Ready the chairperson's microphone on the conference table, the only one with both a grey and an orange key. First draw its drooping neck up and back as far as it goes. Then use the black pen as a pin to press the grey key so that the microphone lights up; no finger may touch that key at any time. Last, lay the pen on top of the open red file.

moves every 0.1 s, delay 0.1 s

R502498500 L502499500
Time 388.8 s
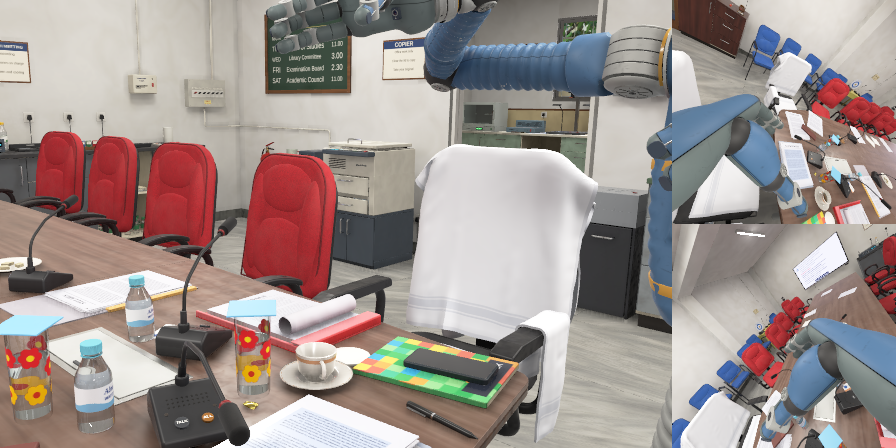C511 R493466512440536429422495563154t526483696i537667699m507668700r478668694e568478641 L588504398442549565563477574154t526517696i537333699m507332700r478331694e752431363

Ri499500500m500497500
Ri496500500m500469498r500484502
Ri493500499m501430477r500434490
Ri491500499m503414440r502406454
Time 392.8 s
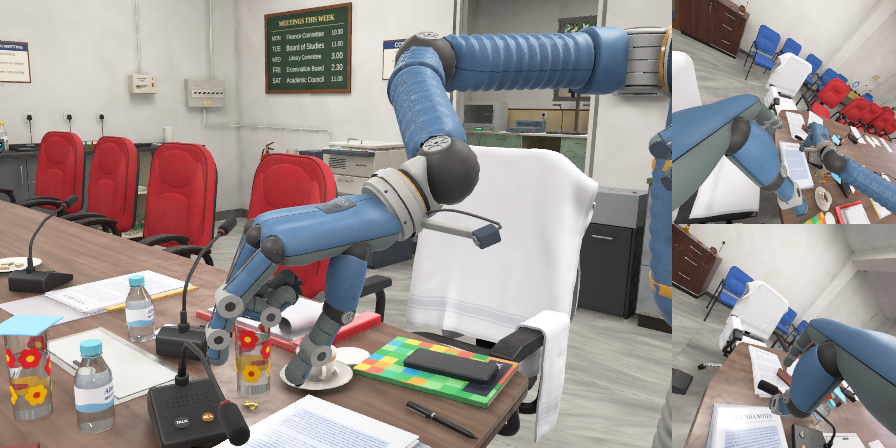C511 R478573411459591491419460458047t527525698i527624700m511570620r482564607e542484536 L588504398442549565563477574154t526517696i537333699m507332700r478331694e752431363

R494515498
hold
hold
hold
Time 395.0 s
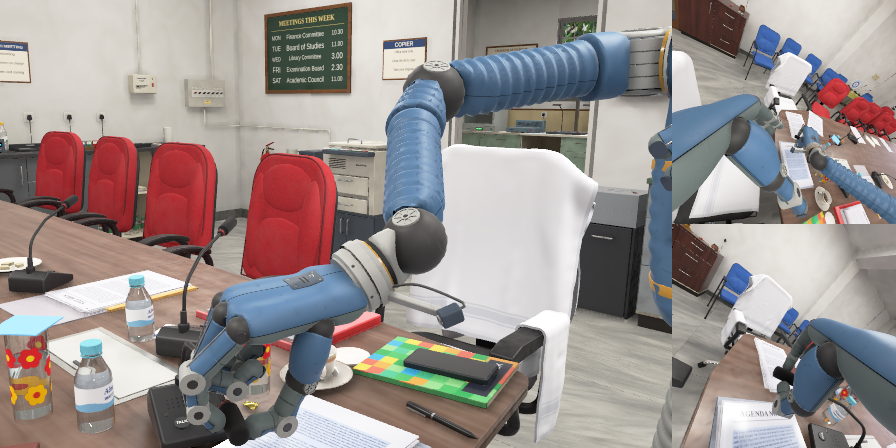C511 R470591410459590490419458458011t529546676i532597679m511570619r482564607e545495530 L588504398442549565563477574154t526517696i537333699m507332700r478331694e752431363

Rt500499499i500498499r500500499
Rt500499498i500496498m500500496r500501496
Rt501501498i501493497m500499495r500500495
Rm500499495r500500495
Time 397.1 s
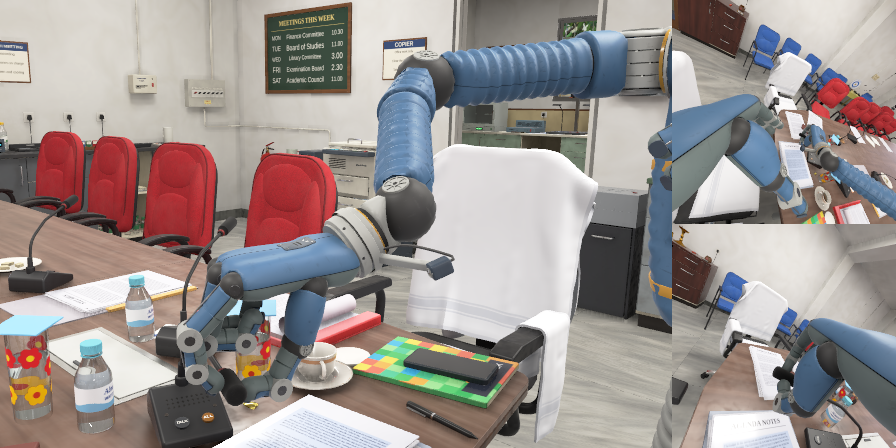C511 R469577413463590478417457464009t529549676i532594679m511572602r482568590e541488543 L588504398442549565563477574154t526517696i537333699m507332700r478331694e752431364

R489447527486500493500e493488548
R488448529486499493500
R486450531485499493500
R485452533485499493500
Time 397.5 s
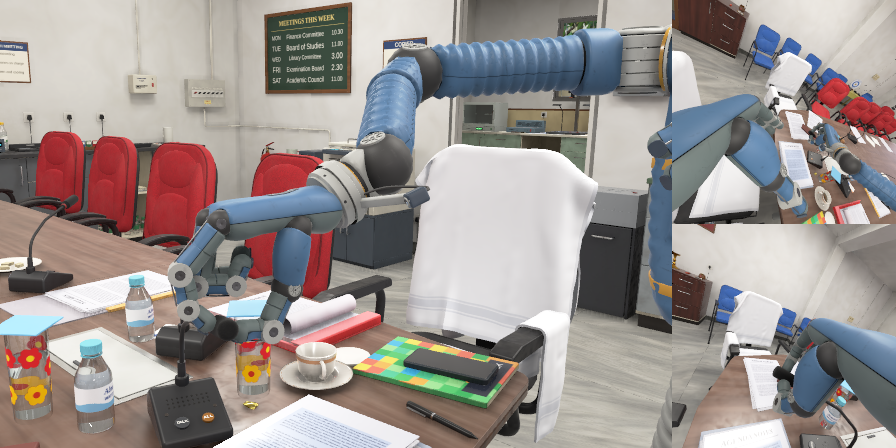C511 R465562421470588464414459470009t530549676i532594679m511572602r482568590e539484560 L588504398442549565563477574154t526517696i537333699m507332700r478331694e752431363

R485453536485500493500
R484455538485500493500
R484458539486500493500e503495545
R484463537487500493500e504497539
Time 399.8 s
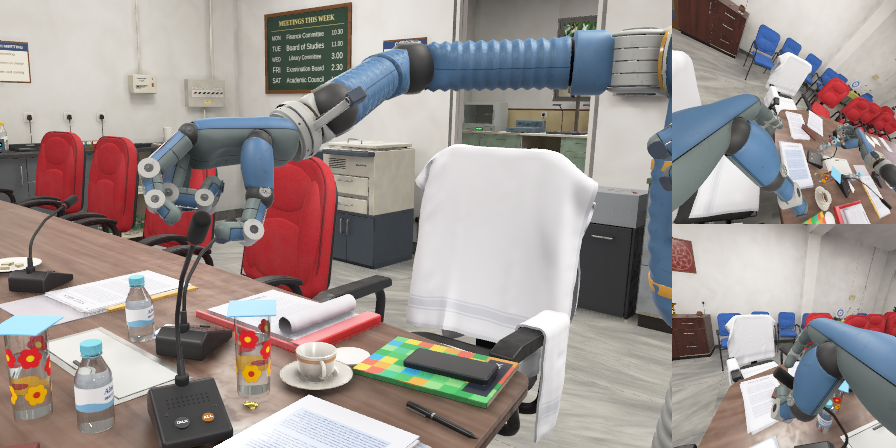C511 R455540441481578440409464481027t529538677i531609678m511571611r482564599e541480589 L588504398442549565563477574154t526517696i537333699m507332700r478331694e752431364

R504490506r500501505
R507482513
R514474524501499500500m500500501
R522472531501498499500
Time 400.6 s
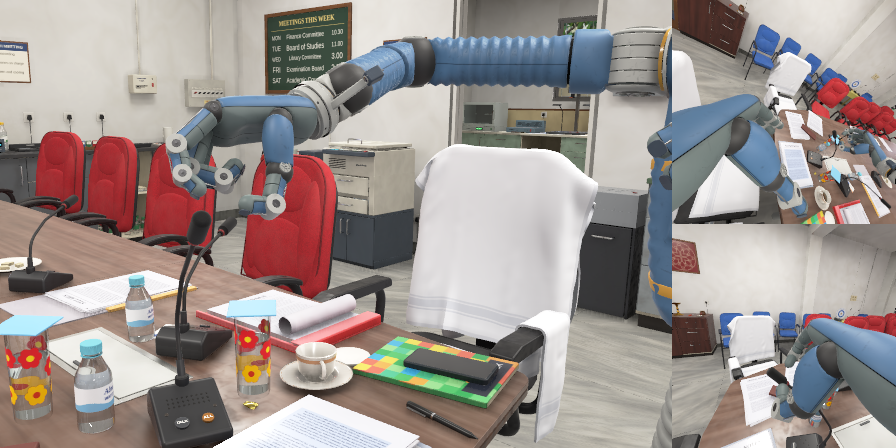C511 R464534451483579441409465478025t529540676i531610679m511570619r482565607e544476601 L588504399442549565564477574154t526517696i537333699m507332700r478331694e752430364

R560550513508489496500e505510514
R561551513508489496500
R562550513508489496500
R562551514508489495500
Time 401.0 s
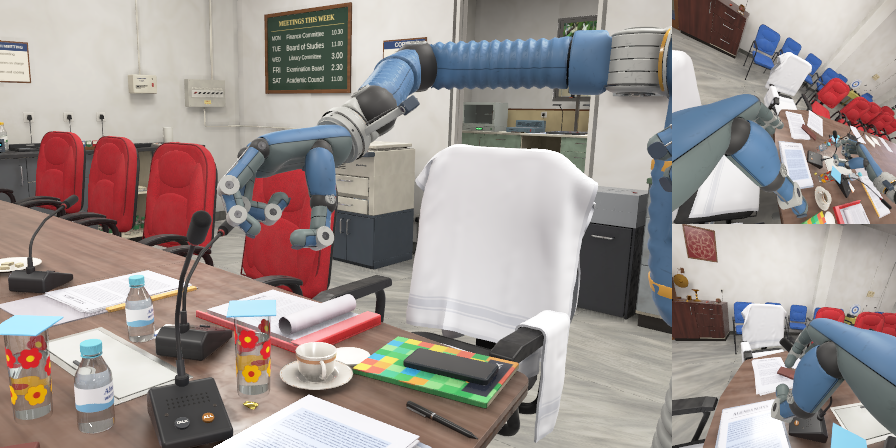C511 R484550456492584447411470465025t529540676i531610679m511570619r482565607e547480609 L588505398442549565563477574154t526517696i537333699m507332700r478331694e752430364

R562551513507489495500
R562551513508489495500
R562552513508490495500
R561551513508490496500
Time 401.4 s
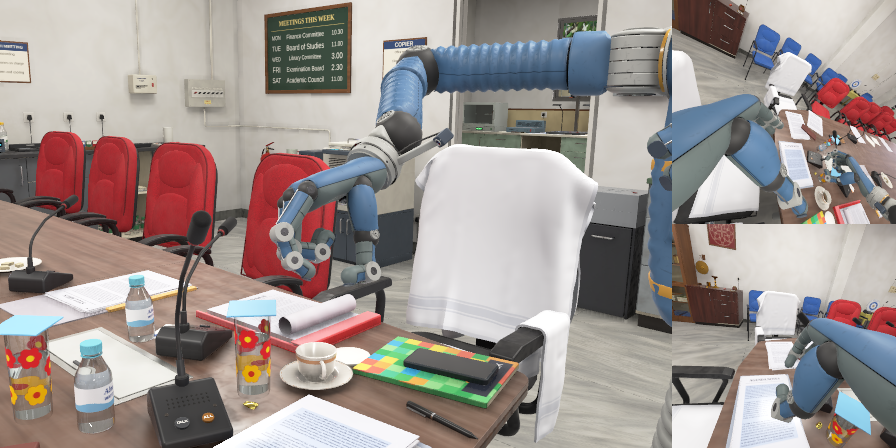C511 R502566460500588453414476454025t529540676i531610679m511570619r482565607e549482612 L588504398442549565563477574154t526517696i537333699m507332700r478331694e752430364

R562551512507490496500e499511496
R562551512507490496500e499514497
R562550512507490496500e498514494
R560550512507490496500
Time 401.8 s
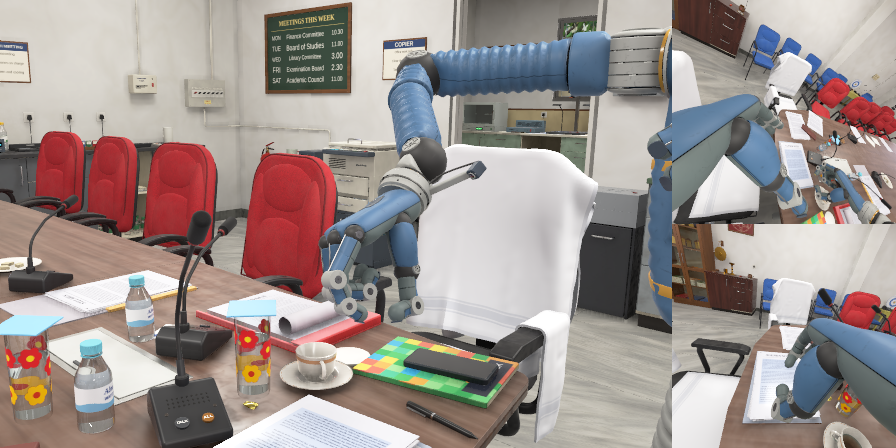C511 R518580464507591459418482446025t529540676i531610679m511570619r482565607e549484613 L588504398442549565563477574154t526517696i537333699m507332700r478331694e752431364

R557551511506491496500
R551553510505492496500
R541554509504494497500
R531553507503495498500
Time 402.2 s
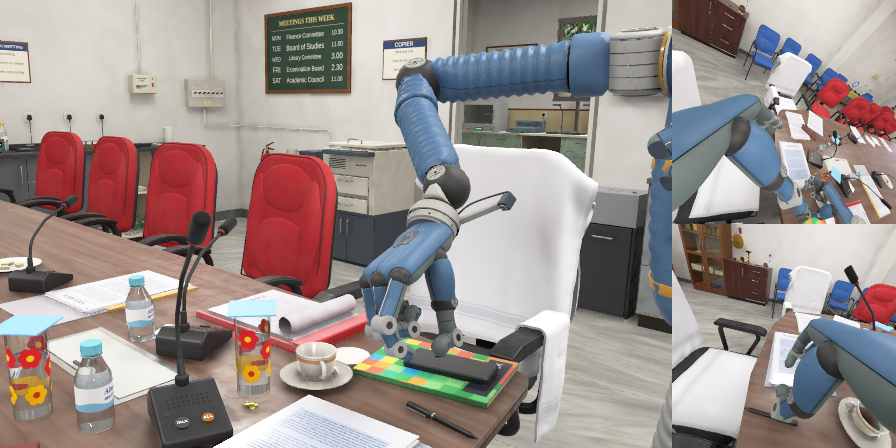C511 R535595467513593466423488438025t529540676i531610679m511570619r482565607e549488611 L588504398442549565563477574154t526517696i537333699m507332700r478331694e752431363

R520547504
R511539503
R505525501
R503512501501500500500e498509492
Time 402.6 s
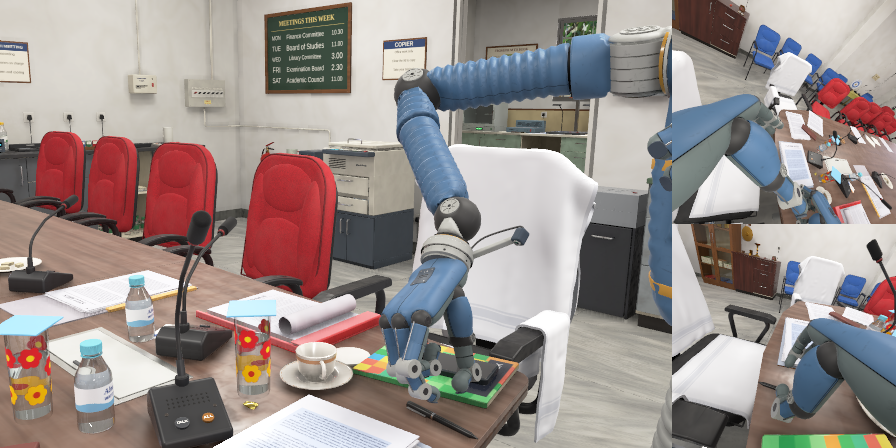C511 R543611469516594468425491434025t529540676i531610679m511570619r482565607e547494606 L588504398442549565563477574154t526517696i537333699m507332700r478331694e752431363

hold
hold
hold
hold
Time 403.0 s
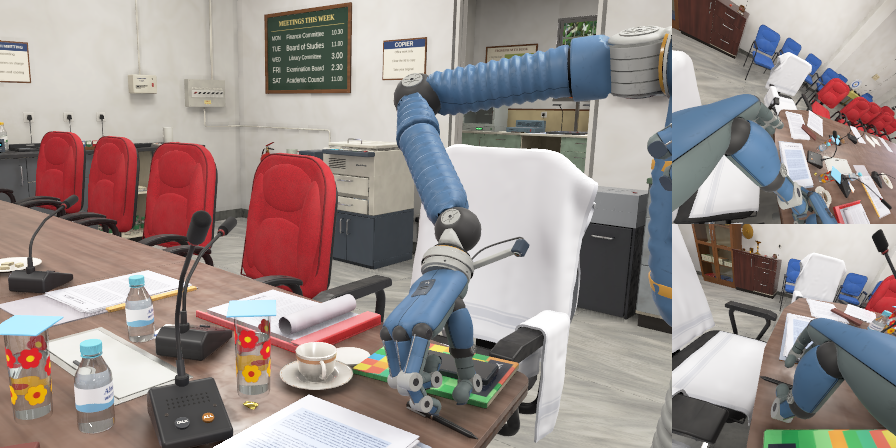C511 R543614469516594469425491434025t529540676i531610679m511570619r482565607e547496605 L588504398442549565563477574154t526517696i537333699m507332700r478331694e752431364

R501499500
hold
R501499500
R501499499
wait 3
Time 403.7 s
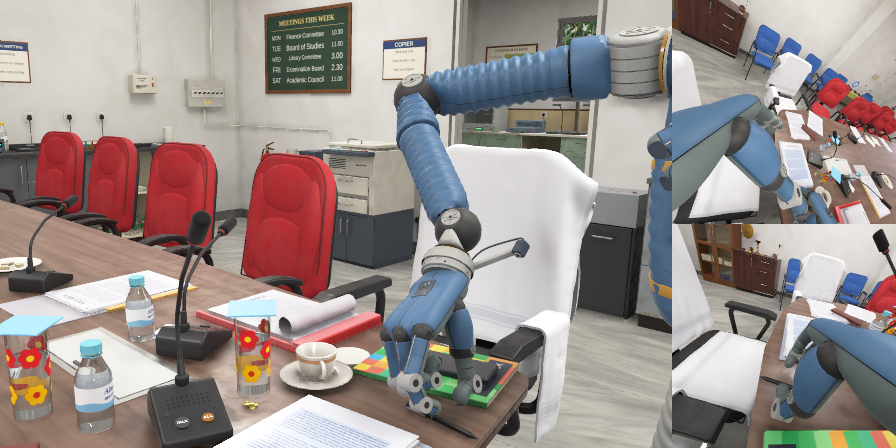C511 R543615469516594469425491434025t529540676i531610679m511570619r482565607e547496605 L588504398442549565563477574154t526517696i537333699m507332700r478331694e752431364

R502499500t500506500i500495500
R502501501t500507500
R503503501i501495500
R502505501t500504500i500496500
R502506501t500499499i500498499r500500499
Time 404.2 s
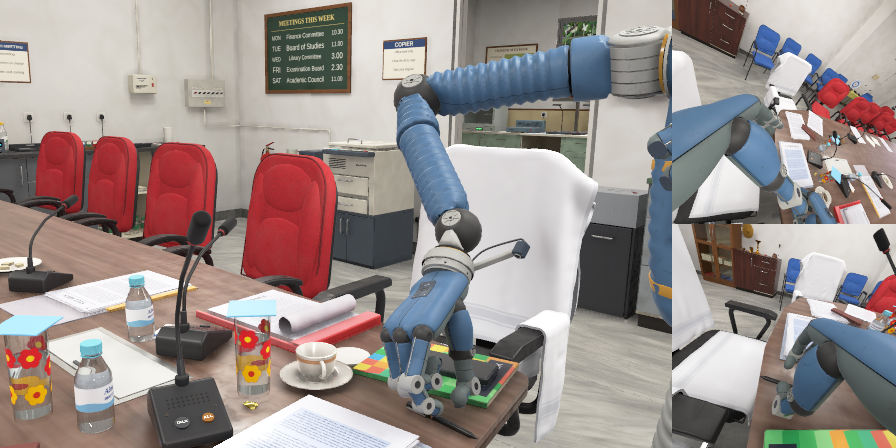C511 R544615469516594469425492434016t529546676i531605679m511570619r482565607e547497605 L588504398442549565563477574154t526517696i537333699m507332700r478331694e752431364

R502506501499500500500t500501499i500496499m500500497r500500497
R502506500t500497500i500499500m500500501r500500501
R502506500t500501500i500497500m500500499r500500499
R501505500t500501501i500501501m500500502r500500502
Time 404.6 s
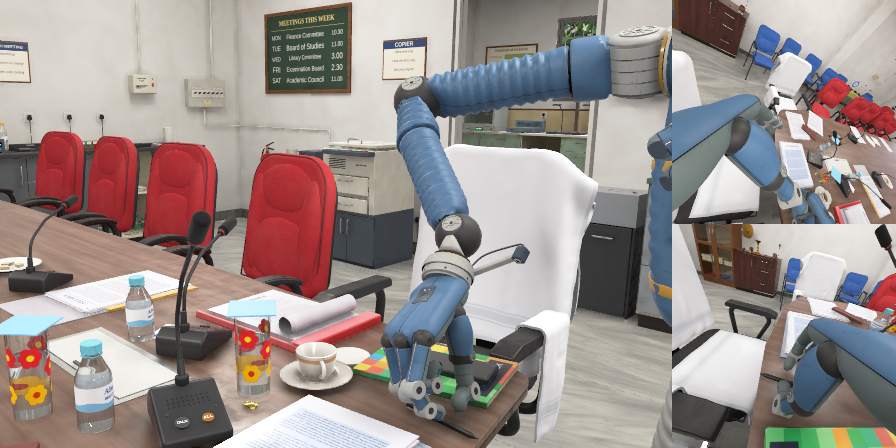C511 R544618469517594469425491434014t529546675i531602678m511570618r482564606e547498604 L588504398442549565563477574154t526517696i537333699m507332700r478331694e752431364

R501504501500500500500
R501504501i500501500
R501504501
R501504500
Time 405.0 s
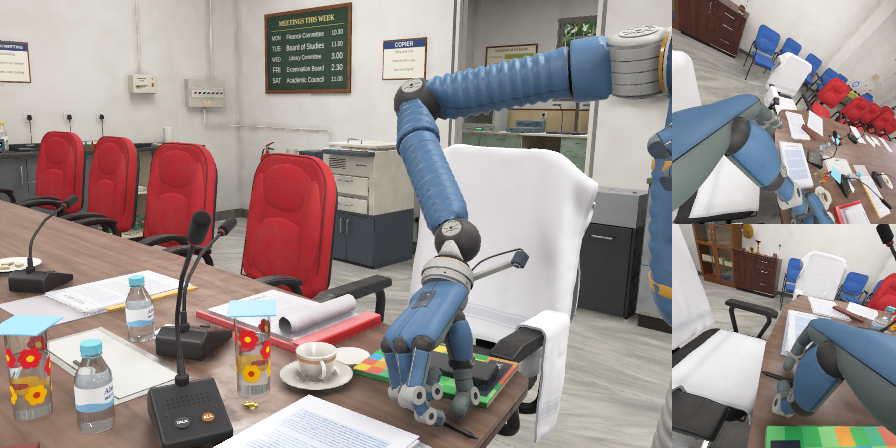C511 R544620469517593469425491434013t530547676i532602679m511570619r482565607e547499604 L588504398442549565563477574154t526517696i537333699m507332700r478331694e752431364

R501503500
R502503500
R502503500
R502503500
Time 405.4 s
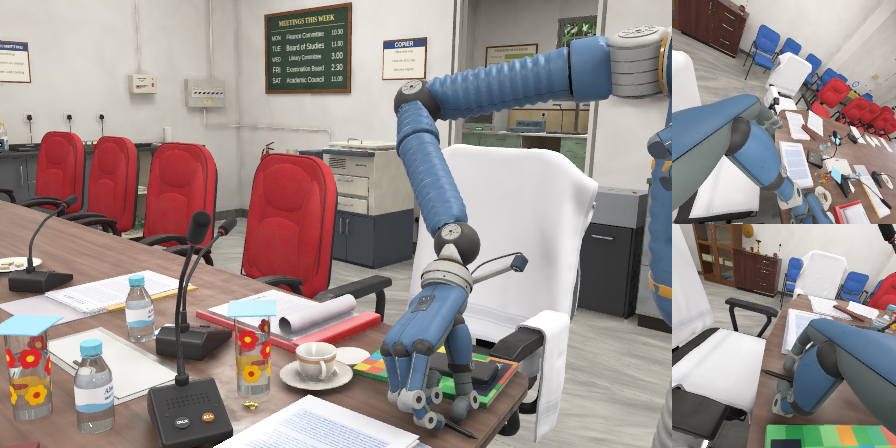C511 R544621469517593469426491434013t530547676i532602678m511570619r482565607e547500603 L588504398442549565563477574154t526517696i537333699m507332700r478331694e752431364

R501498500
hold
hold
hold
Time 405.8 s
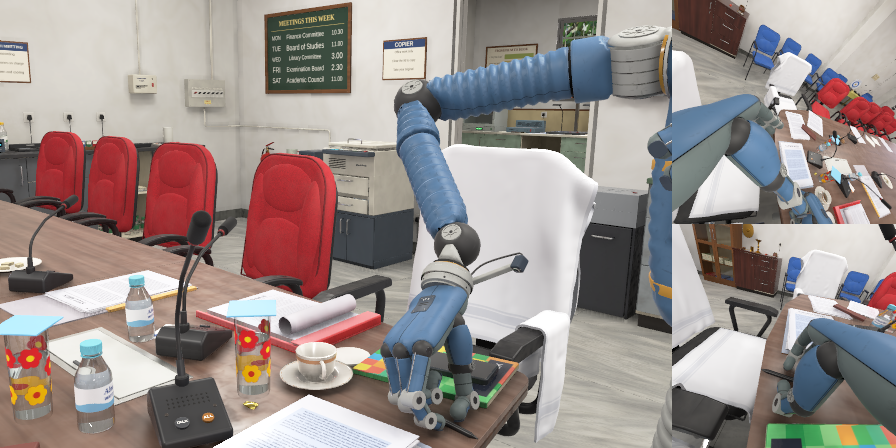C511 R544621469517593469425492434013t530548676i532602678m511570619r482565607e547500603 L588504398442549565563477574154t526517696i537333699m507332700r478331694e752431364

hold
hold
Rt500505500i501495500
R502498500501500500500
R502498500502500500500i500495500
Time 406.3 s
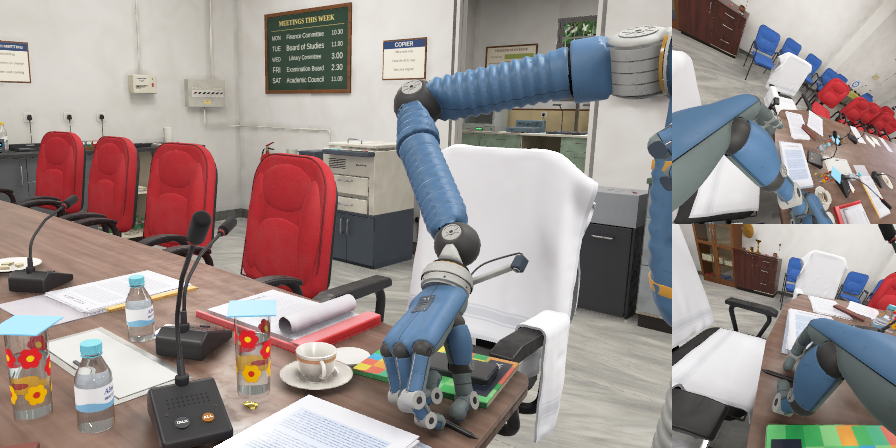C511 R544621469517594469425491434008t530551676i532599679m511570619r482565607e547500603 L588504398442549565563477574154t526517696i537333699m507332700r478331694e752431364

R502498500503500500500t500503500i500495500
R501498499503500500500i500495500
R501498499504500500500t500502500i501495500
R501499499504500500500t500503500i501495500
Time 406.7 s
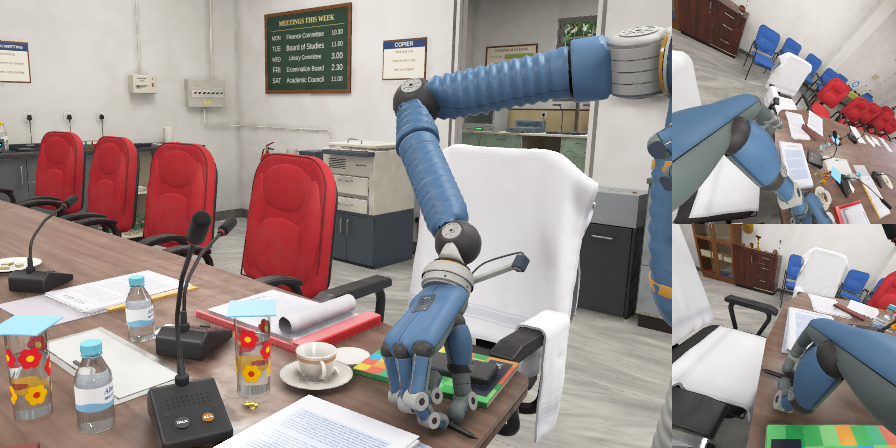C511 R544621469517594472425494434002t530554676i533593679m511570619r482565607e546499602 L588504398442549565563477574154t526517696i537333699m507332700r478331694e752431364

R501499500504500500500t500504500i501495500
Rt500504500i500495500
R501499500503500501500t500504500i500495500
Rt500504500i500496500
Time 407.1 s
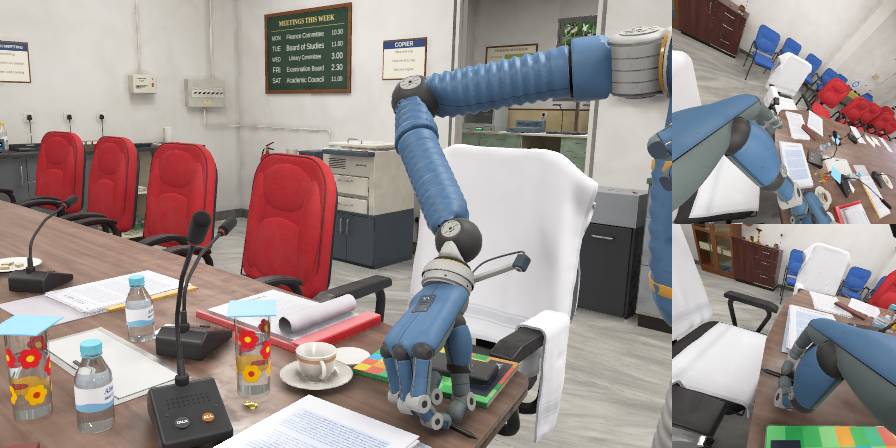C511 R544621469517595475425496434000t530558676i533588679m511570619r482565607e545498600 L588504398442549565563477574154t526517696i537333699m507332700r478331694e752431364

Rt500504500
R502499500t500501499i500498499r500500499
Rt500502498i501496498m500500496r500500496
Rm500499495r500500495
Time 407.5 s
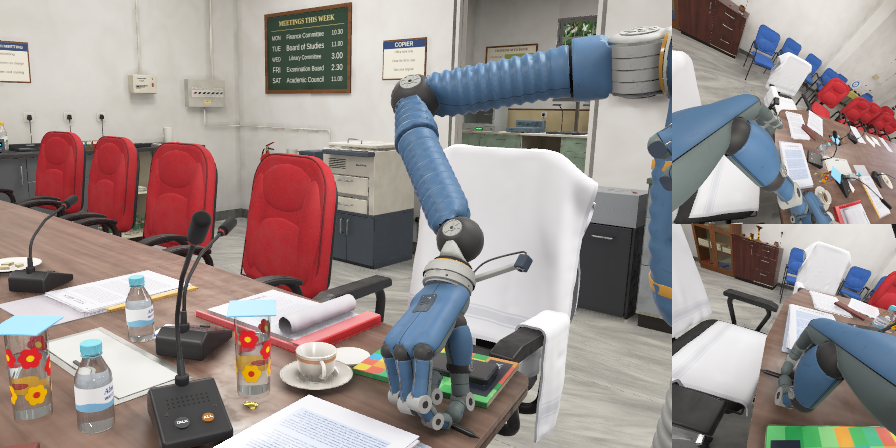C511 R544621469517596476425496434000t530559677i533587679m511570619r482565606e545497599 L588504398442549565563477574154t526517696i537333699m507332700r478331694e752431364

Rt500504498i501495498m500499495r500500495
Rt500505498m500500495r500501496
Rm500500495r500501496
Rt501506498i501495498m500500495r500501496
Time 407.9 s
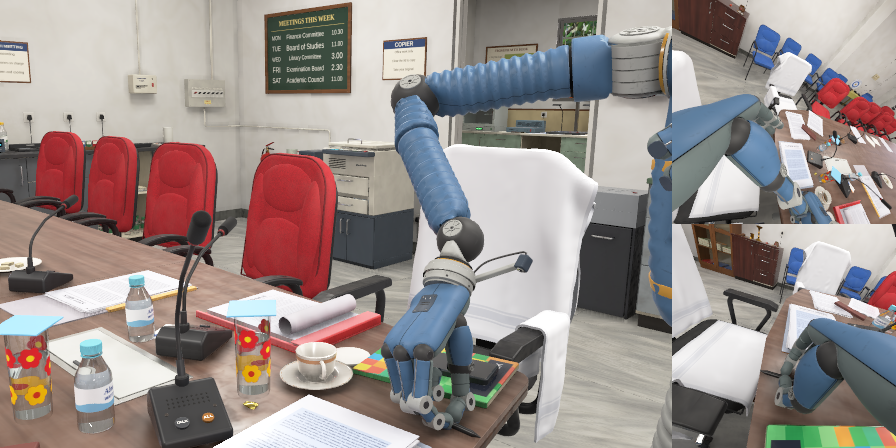C511 R544622469517596476425496434000t530559676i534585679m511570612r482565599e545497599 L588504398442549565563477574154t526517696i537333699m507332700r478331694e752431364

R501498500t501505498i501496498m500500495r500501496
R501496500i501495498m500500495r500501496
R501491500i500496498m500500495r500501496
R501484500m500501496r500501496
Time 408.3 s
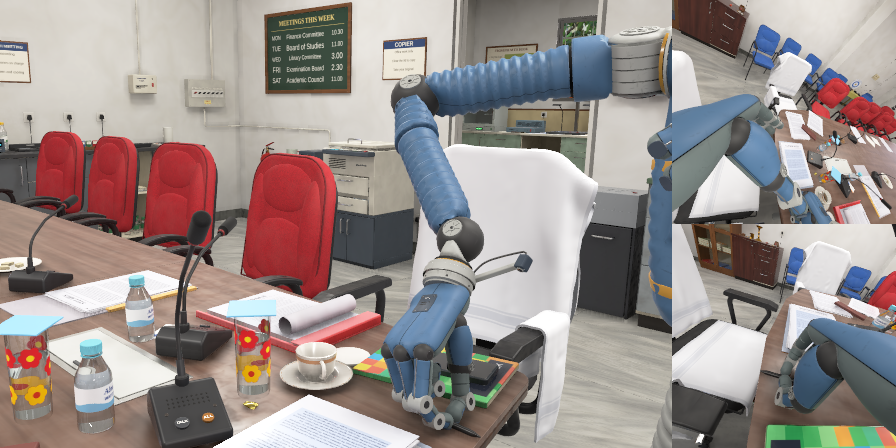C511 R544621469517596476425496434000t530559676i534585679m511570606r482567595e545497599 L588504398442549565563477574154t526517696i537333699m507332700r478331694e752431364

R499474499500499501500r500501497
R494463498502498503500i501495497m500502498r500502498
R485457495504496506500t501506498i501494497
R473460491508494511500t501507498r500501499e493476486
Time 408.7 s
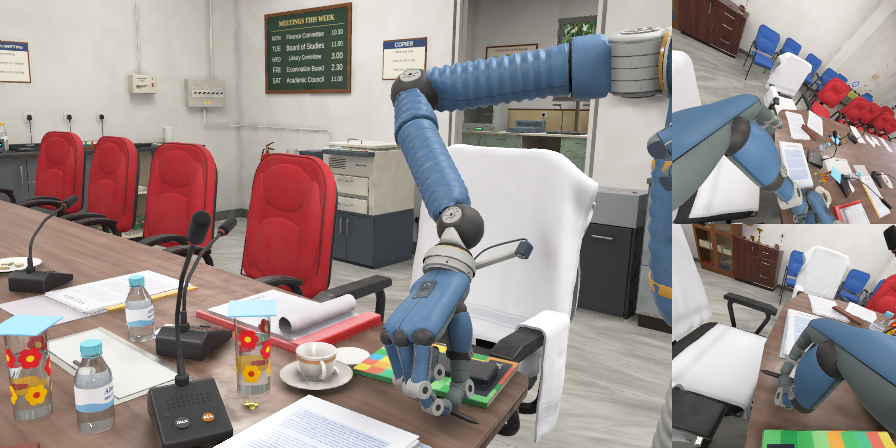C511 R543614469515596476426495433000t530559676i533585679m511571602r482568591e545494600 L588504398442549565563477574154t526517696i537333699m507332700r478331694e752430364

R462466487511492516500t501508497i501493496m500500499
R456473485513490519500t501509496i502492496
R453475483514489521500t501509496i502491495
R452476484514489521500
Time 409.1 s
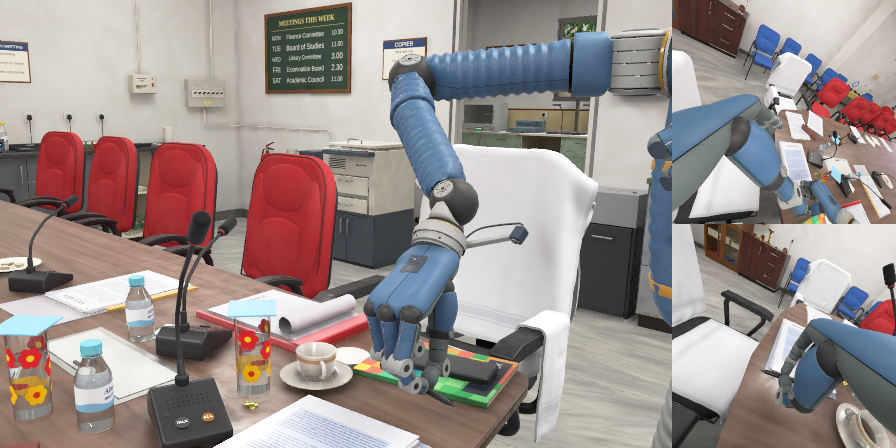C511 R531605466502599487433491427000t530559676i534585679m511572601r482569590e543487597 L588504398442549565563477574154t526517696i537333699m507332700r478331694e752430364

R452477484514490522500
R452478485514490522500e492483460
R453480485513490522500
R454482486514490522500
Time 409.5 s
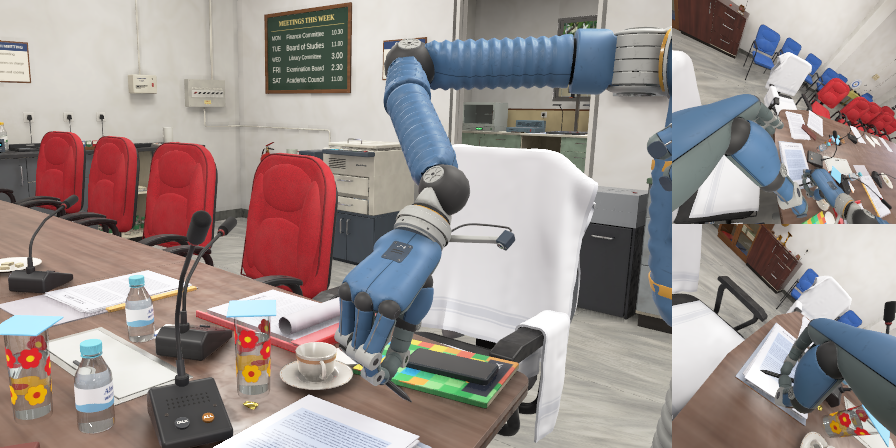C511 R515599462481598501444489418000t530559676i534585679m511572601r482569590e540480586 L588504398442549565563477574154t526517696i537333699m507332700r478331694e752430364

R455483486513490522500
R456485486513489522500
R457487487513489522500e497495462
R458490488513489522500
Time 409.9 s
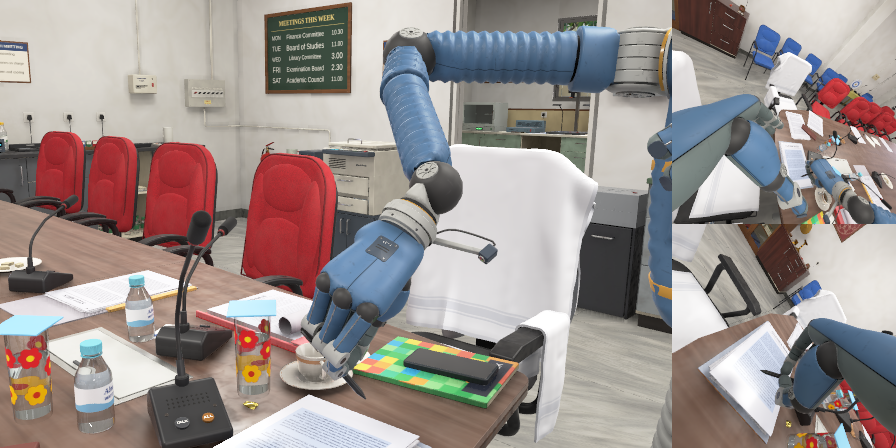C511 R499594459459591511455490411000t530559676i534585679m511572601r482569590e539476576 L588504398442549565563477574154t526517696i537333699m507332700r478331694e752431364

R459492489513489522500
R460494489513489522500
R460496490513489522500 L502499501
R460497490513489522500e501508465
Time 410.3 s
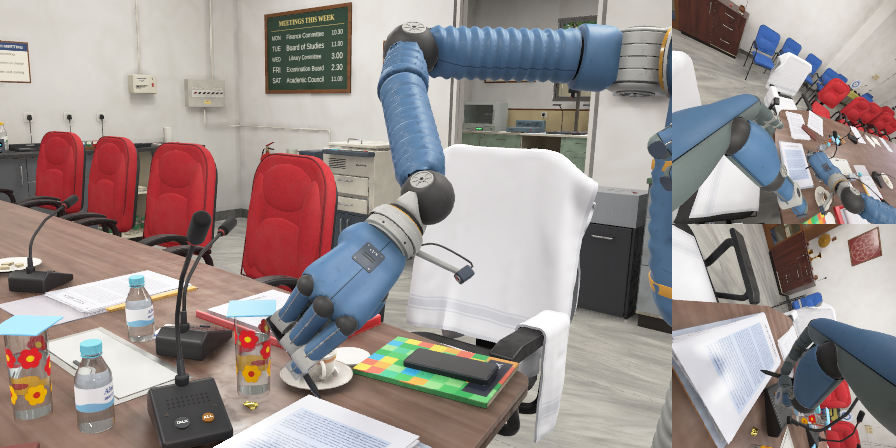C511 R483591455437575517469496405000t530559676i534585679m511572601r482569590e538474564 L588504398442549565563477574154t526517696i537333699m507332700r478331694e752431364

R461498490513489522500e501512466 Le492498502
R461498490512489522500
R461498491512489522500
R460498491512489522500
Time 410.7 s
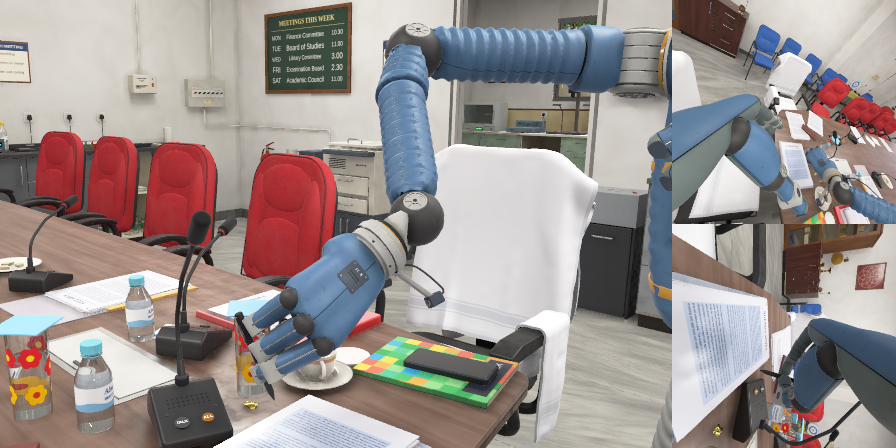C511 R471590453422559519478503402000t530559676i534585679m511572601r482569590e539475557 L588504398442549565563477574154t526517696i537333699m507332700r478331694e752431364

R461500492513489522500
R460500493513489522500e504522470
R461503494513489521500
R463508496512489519500
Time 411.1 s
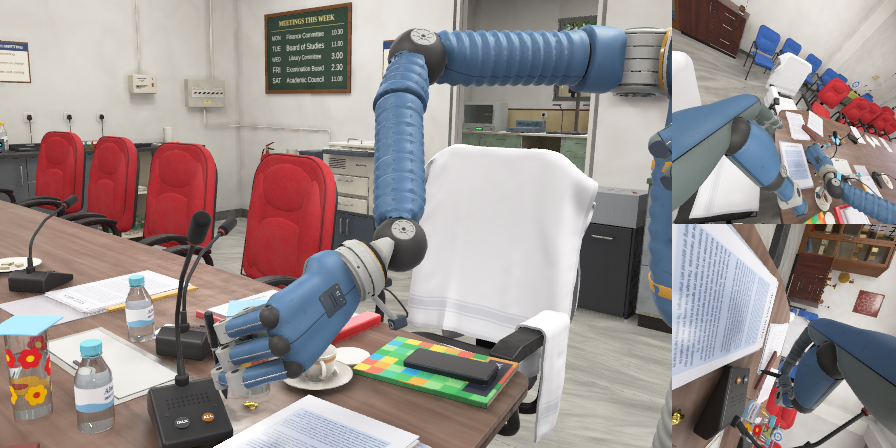C511 R456589450408535516488514402000t530559676i534585679m511572601r482569590e540480547 L588504398442549565563477574154t526517696i537333699m507332700r478331694e752431364

R469514500510491515500
R479520503506493510500
R488520505
R496516505
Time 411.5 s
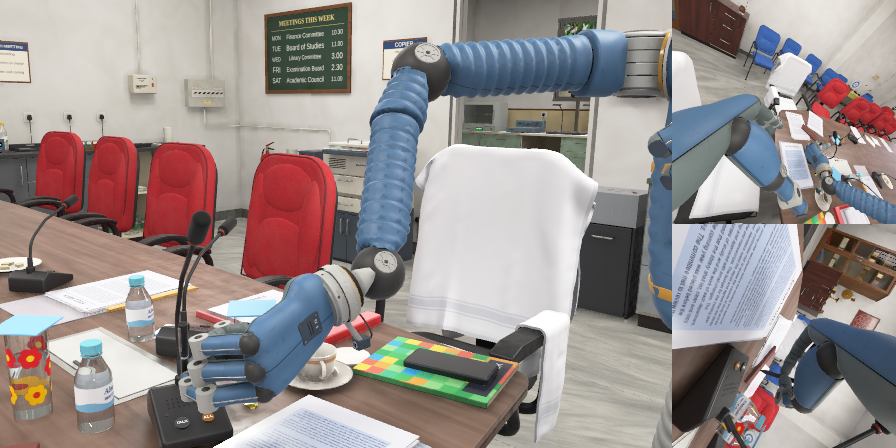C511 R447593449403521511493521403000t530559676i534585679m511572601r482569590e541487542 L588504398442549565563477574154t526517696i537333699m507332700r478331694e752431364

R500509503500499501500
hold
hold
Rt501507497i501494497r500500499
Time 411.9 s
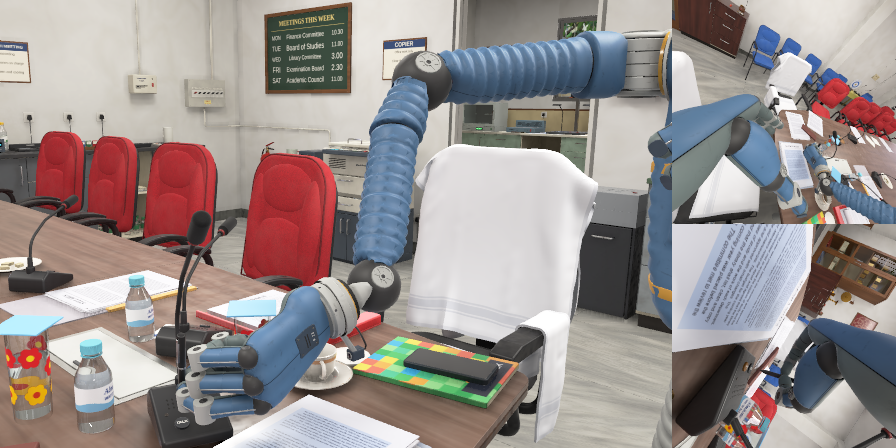C511 R447596450403520511494521402000t530559676i534585679m511572601r482569590e541489542 L588504398442549565563477574154t526517696i537333699m507332700r478331694e752431364

R502498501t501505498i500496498m500501499
R502499501m500501500
R501500502
R501502503r500500501
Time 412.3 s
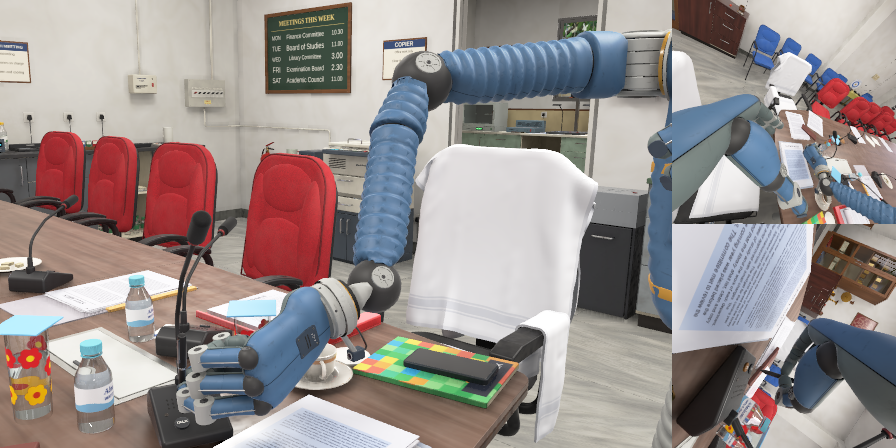C511 R447596450403520511494521402000t530559676i533586679m511572601r482569590e541489542 L588504398442549565563477574154t526517696i537333699m507332700r478331694e752430364

R501503503
R501504503
R501504503
R501505503
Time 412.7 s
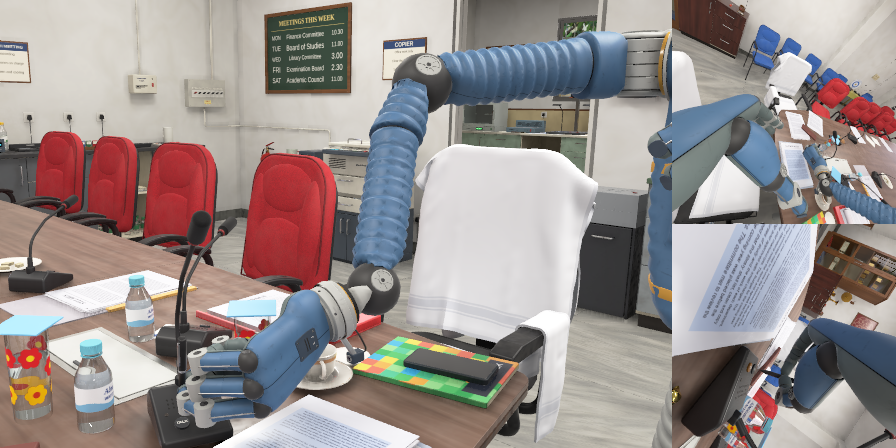C511 R447597451403520511494521402000t530559676i533586679m511573601r482569590e541490542 L588504398442549565563477574154t526517696i537333699m507332700r478331694e752430364

R501505503
R501504503
R500503502
R500503502
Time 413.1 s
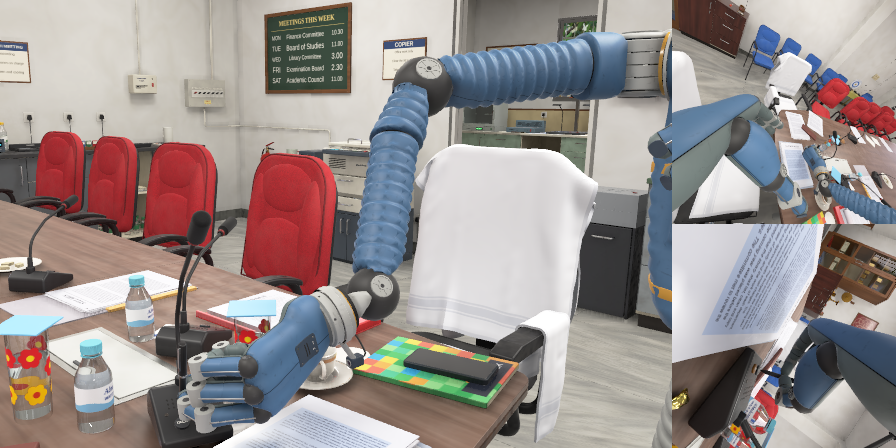C511 R446600452403520511494521402000t530559676i533586679m511573601r482569590e541491541 L588504398442549565563477574154t526517696i537333699m507332700r478331694e752430364

R500502502
R501502502
hold
R502501501
